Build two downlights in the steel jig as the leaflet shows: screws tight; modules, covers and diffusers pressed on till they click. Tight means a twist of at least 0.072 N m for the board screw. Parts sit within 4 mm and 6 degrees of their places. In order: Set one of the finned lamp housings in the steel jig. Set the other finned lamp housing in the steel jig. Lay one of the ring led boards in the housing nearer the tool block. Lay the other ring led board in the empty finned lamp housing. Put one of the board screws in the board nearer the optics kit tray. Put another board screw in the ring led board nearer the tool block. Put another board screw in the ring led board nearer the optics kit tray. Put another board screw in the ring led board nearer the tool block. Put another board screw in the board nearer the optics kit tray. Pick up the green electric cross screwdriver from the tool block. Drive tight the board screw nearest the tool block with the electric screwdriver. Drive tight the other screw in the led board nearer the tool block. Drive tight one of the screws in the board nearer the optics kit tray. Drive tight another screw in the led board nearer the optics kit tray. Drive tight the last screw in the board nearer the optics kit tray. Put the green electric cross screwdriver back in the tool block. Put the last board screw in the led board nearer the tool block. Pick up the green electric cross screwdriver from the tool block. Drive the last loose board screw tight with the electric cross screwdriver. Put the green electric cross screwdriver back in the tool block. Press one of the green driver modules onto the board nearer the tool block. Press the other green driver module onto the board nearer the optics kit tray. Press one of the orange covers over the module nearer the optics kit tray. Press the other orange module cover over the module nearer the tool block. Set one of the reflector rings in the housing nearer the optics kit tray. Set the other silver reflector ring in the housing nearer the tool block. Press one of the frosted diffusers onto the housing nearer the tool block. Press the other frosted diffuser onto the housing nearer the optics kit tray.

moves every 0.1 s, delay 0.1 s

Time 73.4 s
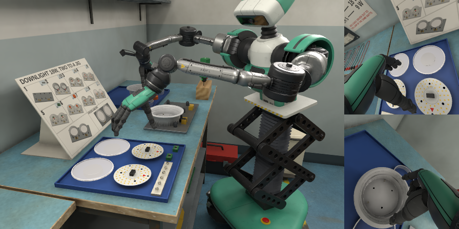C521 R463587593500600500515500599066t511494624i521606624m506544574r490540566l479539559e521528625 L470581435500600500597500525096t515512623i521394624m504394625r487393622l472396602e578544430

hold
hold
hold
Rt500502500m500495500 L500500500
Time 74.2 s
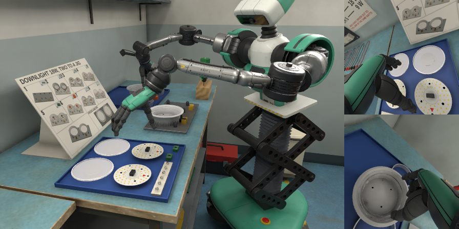C521 R464587593500600501519499598049t513510625i522606624m506542579r490540566l479539559e520527624 L470581435500600500597500525096t515512623i521394624m504394625r487393622l472396602e578544430

Rm500507511
Rm500508511
Rm499509511
Rm500511510
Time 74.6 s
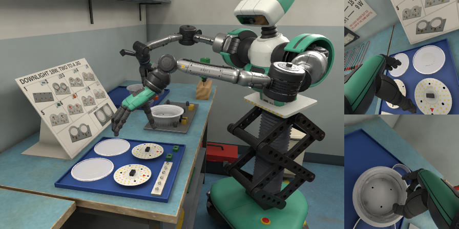C521 R464587593500600501519499598042t515521624i522606624m505549592r490540566l479539559e520527624 L470581435500600500597500525096t515512623i521394624m504394625r487393622l472396602e578544430

Rm500512509
Rm500513509
Rm500514508
R500500500500499500500m500515506
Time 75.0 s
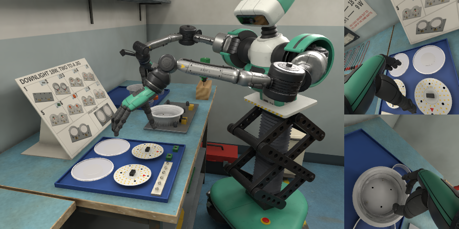C521 R464587593500600501519499598049t515521624i522606624m505564607r490540566l479539559e520527624 L470581435500600500597500525096t515512623i521394624m504394625r487393622l472396602e578544430

R498500499500494500500m499516505
R495500498500488500500m499514504
R494500498501485500500m500510504
R494501498501485500500m500507504
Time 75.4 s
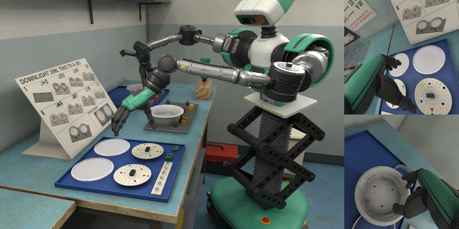C521 R463587592500600500511500599058t515521624i522606624m504583615r490540566l479539559e521527625 L470581435500600500597500525096t515512623i521394624m504394625r487393622l472396602e578544430

R494501498500485500500m500506503
R494500498500484500500m500506503
R494500498501484500500m500506503
R495500499501486500500m500505503
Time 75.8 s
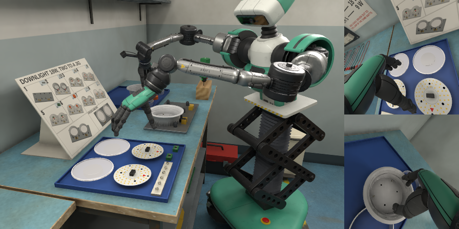C521 R460588592501600501488499599063t515521624i522606624m504592619r490540566l479539559e522527626 L470581435500600500597500525096t515512623i521394624m504394625r487393622l472396602e578544430

R497500499500491500500m500505503
Rm500506502
Rm500506502
R500500500m500506502
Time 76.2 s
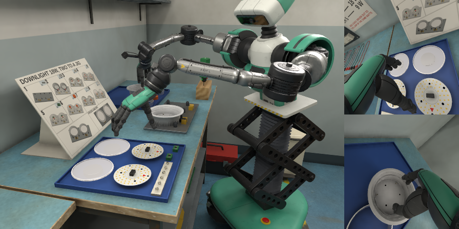C521 R459588591501600502474499597066t515521624i522606624m504599623r490540566l479539559e522527628 L470581435500600500597500525096t515512623i521394624m504394625r487393622l472396602e578544430

R500501500m500506501
R500509500m500506501
R500517500m500505501
R500520500
